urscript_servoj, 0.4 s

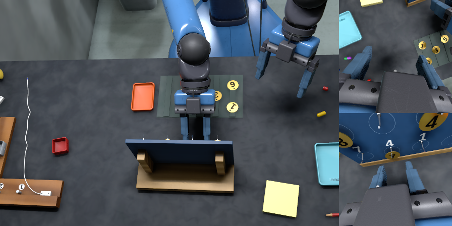R joints -15 24 67 -20 -45 27, 735 -100 897, 76 -5 -64, -7 -100 0, 42. L joints -7 23 97 10 -93 -25, 643 106 999, 42 -23 -87, -56 -83 -5, 94. Torso joints 722. Camera 1127 -4 1883, -43 -15 -89, -1 99 -16
servoj([-0.2557, 0.4228, 1.1740, -0.3513, -0.7839, 0.4700]) # right
rq_move(142) # right
servoj([-0.1225, 0.4088, 1.6849, 0.1815, -1.6179, -0.4297]) # left
rq_move(0) # left
set_torso([0.722])

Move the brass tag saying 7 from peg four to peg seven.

servoj([-0.2535, 0.4341, 1.1568, -0.3516, -0.7765, 0.4700]) # right
